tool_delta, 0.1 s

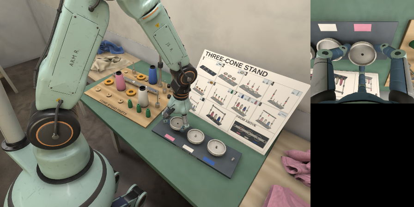R 90 559 504, 0 100 0, -37 0 93, 62, tips 0 -39 146, 33 20 146, -36 19 146. Base. Camera 1397, -1 66 75, 100 1 0

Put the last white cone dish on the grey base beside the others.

R500499505500500500485t500514497i486491496m517490495 B500500500
